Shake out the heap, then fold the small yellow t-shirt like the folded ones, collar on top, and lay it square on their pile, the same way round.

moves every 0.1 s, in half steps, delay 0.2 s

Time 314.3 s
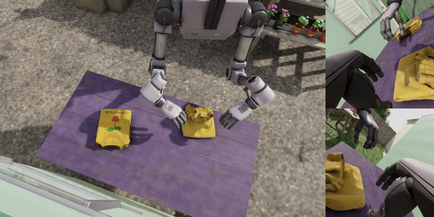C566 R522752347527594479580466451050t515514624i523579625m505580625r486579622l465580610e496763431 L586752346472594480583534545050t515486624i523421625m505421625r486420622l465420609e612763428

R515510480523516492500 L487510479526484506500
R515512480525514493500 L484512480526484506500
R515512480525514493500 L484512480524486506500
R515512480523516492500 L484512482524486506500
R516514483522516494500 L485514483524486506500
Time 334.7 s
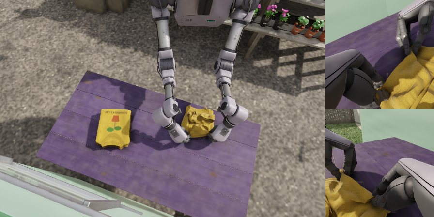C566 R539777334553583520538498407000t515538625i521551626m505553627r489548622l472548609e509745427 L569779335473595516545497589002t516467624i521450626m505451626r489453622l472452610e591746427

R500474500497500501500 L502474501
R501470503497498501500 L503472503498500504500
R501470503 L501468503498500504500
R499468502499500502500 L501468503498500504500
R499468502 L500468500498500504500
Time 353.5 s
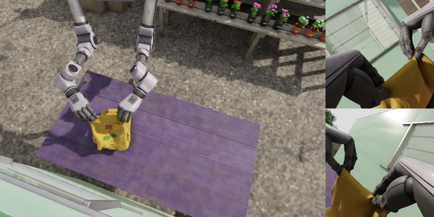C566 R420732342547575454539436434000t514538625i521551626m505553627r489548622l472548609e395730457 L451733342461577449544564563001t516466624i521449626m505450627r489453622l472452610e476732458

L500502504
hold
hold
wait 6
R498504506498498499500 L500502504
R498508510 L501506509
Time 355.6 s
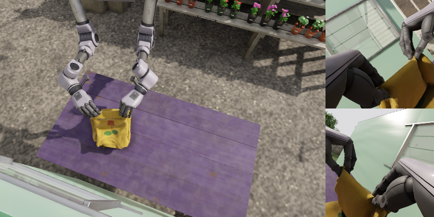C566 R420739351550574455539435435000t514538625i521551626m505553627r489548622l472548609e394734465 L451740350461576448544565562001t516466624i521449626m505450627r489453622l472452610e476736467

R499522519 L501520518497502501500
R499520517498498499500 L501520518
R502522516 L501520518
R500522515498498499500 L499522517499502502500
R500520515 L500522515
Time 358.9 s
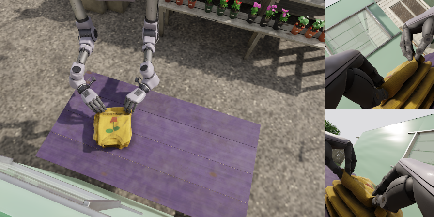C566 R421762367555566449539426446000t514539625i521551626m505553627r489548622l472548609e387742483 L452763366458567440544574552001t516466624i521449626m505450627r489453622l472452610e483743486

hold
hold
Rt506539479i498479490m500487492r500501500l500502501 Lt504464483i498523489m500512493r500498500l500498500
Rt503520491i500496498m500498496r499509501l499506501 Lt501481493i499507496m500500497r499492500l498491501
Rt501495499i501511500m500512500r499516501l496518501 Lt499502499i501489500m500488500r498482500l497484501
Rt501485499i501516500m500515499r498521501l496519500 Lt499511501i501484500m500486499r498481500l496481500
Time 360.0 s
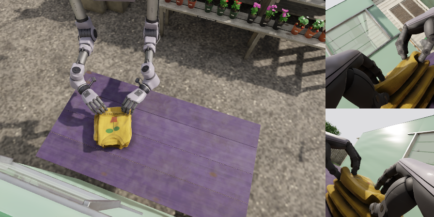C566 R421762366555566448539425446031t515524624i523571625m505570625r487569622l467569610e387742483 L452763366457567439544574550026t516472623i523429625m505431625r487431622l467431610e483743486

Rt500501500
Ri500501500r500499500 Lt499507501
Rt500505499i500498500m500498499r500495500l501496500
Rt500510498i500496499m500497499 Lt499507501
hold
Rt500505500r500498500l500498500
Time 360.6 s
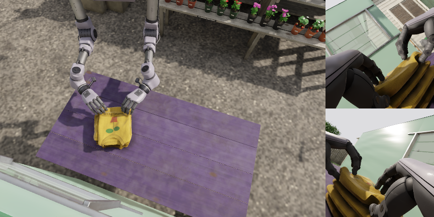C566 R421762367555566448539425446029t515525624i523570625m505568625r487568622l467569610e387742483 L452763366457567439544575550029t515475624i522431625m505431625r487431622l467430610e483743486

Rt500500501r500498500l500498500 Lt499506501
Rt500497501i500500501r500498500l501498500 Lt500506502
Rr500498500l501498500
Rm500499500r500498500l500498500
Rt500498500
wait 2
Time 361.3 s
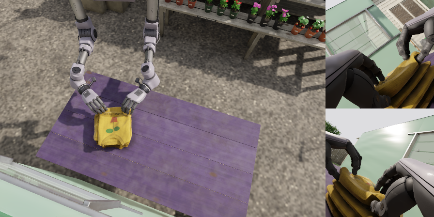C566 R421762367555566448539425446021t515529623i522566625m505565625r488561622l469562610e387742483 L452763366457567439544574550030t515476625i522431625m505431625r487431622l467430610e483743486

R501498507t500498501i500501500m500501501r500501500l500501500 L500502506t499509500i500497500m500497501r500497500l499497500
R501496513t500494501i501506500m500506501r499507500l499507500 L499500513t499514499i501494500m500494500r499493500l499493500
R499496517t500489501i501510501m500511501r499514500l498510500 L501498518t500517499i501492500m500492500r499492500l498492500
R499496519t500489500i501510500m500511500r499511500l497513500 L502498520t500516499
R499494519t500492500r499510500l498510500 L502494516t500503499
R499492519 L502492516t500494500
R497490518 L504490517
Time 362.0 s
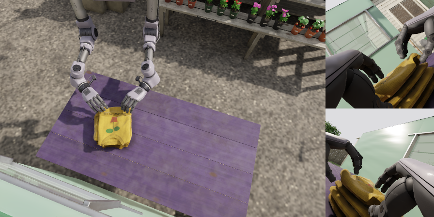C566 R421761370555566449539425446042t515518624i523576626m505576626r487574622l466574610e388743487 L452763369457567439544574551054t515492624i523423625m505423625r487423622l465422610e483744490

R495492517 L504490517t500495500
R492490514 L505490515t500497500
R490490509 L505490515502500501500
R489488506503500503500 L507488514504500500500
R485484505505500504500 L509484510507500499500
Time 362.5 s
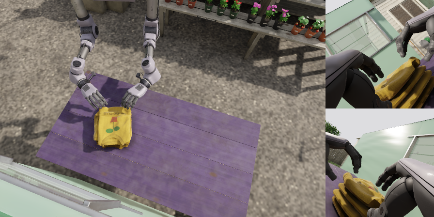C566 R420759374555566448539425446046t515516624i523578625m505578625r486578622l465578610e388743491 L453760373457567439544574551048t515485624i523422625m505422625r486422622l465422610e483744494

R483482504507500503500 L511484509508500497500
R482484506507500503500 L514482508508502497500
R481482505507500503500 L516482509510502498500
R481480505507502503500 L521480507509502499500
R479478504507502505500 L522478505509502499500
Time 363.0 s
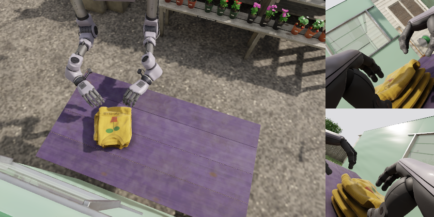C566 R415755376553570452541429442046t515516624i523578625m505578625r486578622l465578610e386744492 L456756376458571444545570555047t515484624i523422625m505422625r486422622l465422610e484744495

R480480507507500505500 L523478503510502498500
R478478506507500503500 L523476503510500498500
R476478505507500503500 L523478501510500498500
R477480503507500505500 L524478499509502499500
R481480505507500505500 L523480497509502499500
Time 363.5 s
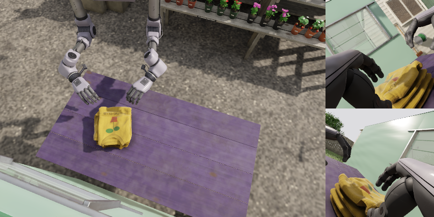C566 R410750378550574456543434438046t515516624i523578625m505578625r486578622l465578610e383744491 L461751378458576450547565560047t515484624i523422625m505422625r486422622l465422610e488744494

R481480503507500503500 L519480495508502497500
R481484505509500504500 L517482496508502497500
R481484503508500506500 L516482494508502497500
R485484500507500505500 L516484494509502495500
R486484498506500507500 L516484494509502495500
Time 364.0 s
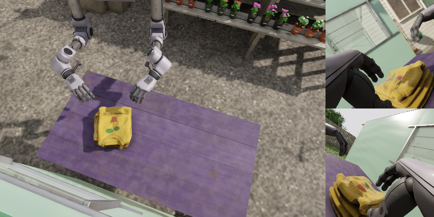C566 R404745379547580462545441433046t515516624i523578625m505578625r486578622l465578610e378743489 L467746377459581458549559564047t515484624i523422625m505422625r486422622l465422610e496744488

R486484498506500507500 L514486493509502495500
R486486498508500508500 L514484493509502495500
R486486496508500508500 L514486493508502497500
R484486496506500507500 L513486495508502497500
R486488496506500507500 L513486495508502497500
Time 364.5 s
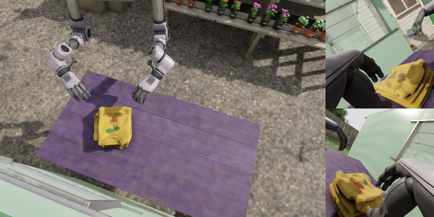C566 R400742379543584466548447430046t515516624i523578625m505578625r486578622l465578610e376743486 L471742376462585464553552567047t515484624i523422625m505422625r486422622l465422610e499743483

R487488495506500507500 L511488494509502495500
R488488493507500505500 L512488492507502494500
R487490490507498505500 L512488492506502496500
R488490493506498507500 L511490494506500496500
R490490493506500507500 L510490496506500496500
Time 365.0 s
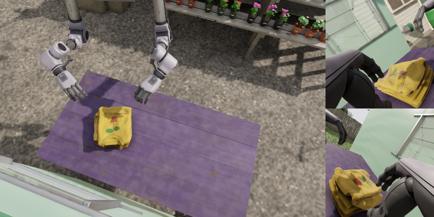C566 R396738378538588471551454427046t515516624i523578625m505578625r486578622l465578610e374741480 L474739374464589471556545570047t515484624i523422625m505422625r486422622l465422610e502741477

R490492492505500504500 L509490495505502498500
R490494492505500504500 L509492495507502499500
R490494492505500504500 L508492492506502496500
R492492492505500504500 L508492492506502496500
R494494493505500504500 L507494494
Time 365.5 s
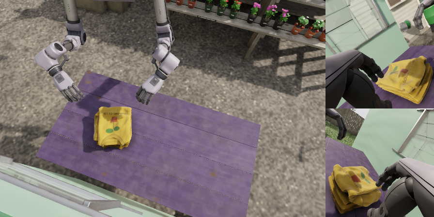C566 R393736376534591476554460426046t515516624i523578625m505578625r486578622l465578610e372740475 L477736373466591476557540572047t515484624i523422625m505422625r486422622l465422610e505739472

R493494495503500503500 L508496497503500497500
R495496496503500503500 L508496497503500497500
hold
R499498497
hold
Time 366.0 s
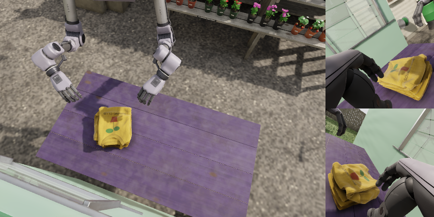C566 R391735375531593479555465424046t515516624i523578625m505578625r486578622l465578610e372738471 L479735372469593480559535573047t515484624i523422625m505422625r486422622l465422610e506737468

hold
B500499500
B498491500
B494478500
B491467500
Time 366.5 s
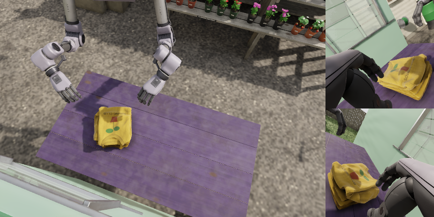C566 R391735374530593479555465424046t515516624i523578625m505578625r486578622l465578610e371738471 L479735372469593481559535573047t515484624i523422625m505422625r486422622l465422610e506737468

B490468501
L497500501 B494480501
hold
hold
hold
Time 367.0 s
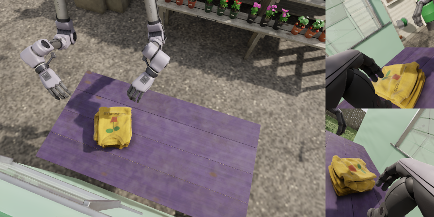C566 R377735379530593480555465424046t515516624i523578625m505578625r486578622l465578610e358738475 L465735376469593481559535573047t515484624i523422625m505422625r486422622l465422610e493737472

hold
hold
hold
hold
R500502500
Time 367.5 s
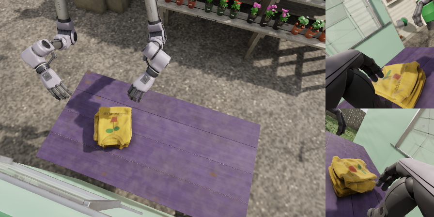C566 R379735378530593479555465424046t515516624i523578625m505578625r486578622l465578610e359738474 L467735376469593481559535573047t515484624i523422625m505422625r486422622l465422610e494737472

R500508500e500508500 L500498500e502506496
R500516500e500516500 L500498500e501512492
R500522500e500524500 Le503518488
R500526500e500528500 Le504522486
R500532500e500534500 Le505526483
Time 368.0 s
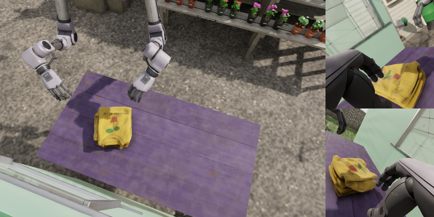C566 R379736378530593479555465424046t515516624i523578625m505578625r486578622l465578610e359739475 L467735376469593481559535573047t515484624i523422625m505422625r486422622l465422610e494738471

R500538500e500538500 Le504530480
R500540500e500542500 Le505530478
R500540500e500542500 Le505530478
R500542500e500542500 Le506530476
R500540500e500540500 Le505528478
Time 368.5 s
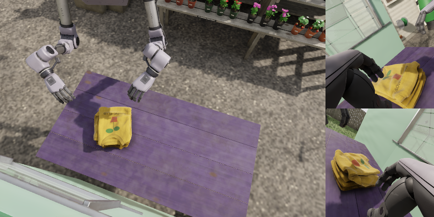C566 R379745378530593479555465424046t515516624i523578625m505578625r486578622l465578610e359748475 L467734376469593480559535573047t515484624i523422625m505422625r486422622l465422610e495745467

R500536500e500538500 Le504526480
R500532500e500532500 L500500500e503522482
R500526500e500528500 Le503518484
R500520500e500520500 L500500500e503514488
R500512500e500512500 L500502500e500508494
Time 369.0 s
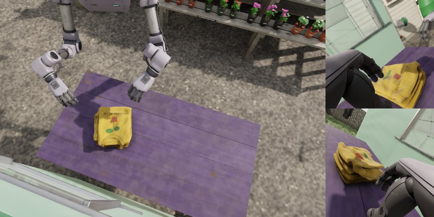C566 R379755378530593479555465424046t515516624i523578625m505578625r486578622l465578610e359759474 L467735376469593481559535573047t515484624i523422625m505422625r486422622l465422610e496752462

hold
hold
R500502500
hold
hold
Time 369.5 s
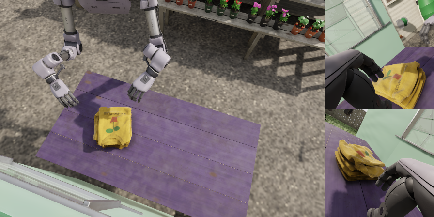C566 R379758378530593479555465424046t515516624i523578625m505578625r486578622l465578610e359761474 L467735376469593481559535573047t515484624i523422625m505422625r486422622l465422610e496754460

R499502493499494502500t500499500i500501500m500501500r500501500l500501500
R496504483498488504500t500495500i500504500m500504500r500505500l499505500
R493504475498482504500t500492500i501508500m500508500r499508500l498507500
R494504474498478504500t500490500i501510500m500510500r499510500l499506500
R493506471496476505500t500489500i501511500m500511500r499511500l498509498
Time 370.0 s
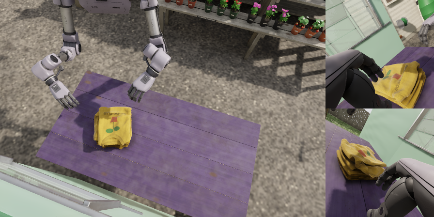C566 R378759375530593481562466429054t515512625i524582625m505582626r486582622l464583610e357759471 L467735376469593481559535573047t515484624i523422625m505422625r486422622l465422610e496754460

R494506469495476507500t500489500i501511500m500511500r499511500l498510497
R492508466497474507500t500488500i501511500m500511500r499511500l498511496
R491508464497472507500t500489500i501507501m500511500r499510500l498509496
R491506464497472507500t500490498i501508499m500511499r499510500l498507496
R492506466495472507500i501506499m500507500
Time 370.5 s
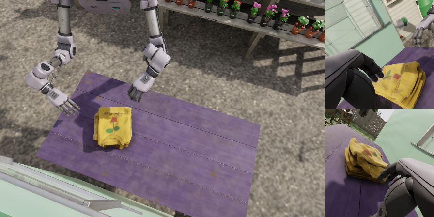C566 R377761368529595485576468444087t515496625i525598625m505597626r485598622l462596606e353754462 L467735376469593481559535573047t515484624i523422625m505422625r486422622l465422610e496754460

R492506466496474505500
R492508466498474506500m500501500
R494506469497476507500
R495504472497478507500
R495504476498482506500
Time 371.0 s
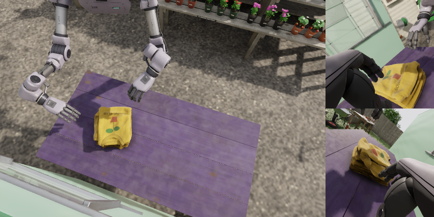C566 R374763359527596489590471468096t515488623i526605624m505606625r484606622l461599605e352741446 L467735376469593480559535573047t515484624i523422625m505422625r486422622l465422610e496754460

R495504481498484504500
hold
hold
hold
hold
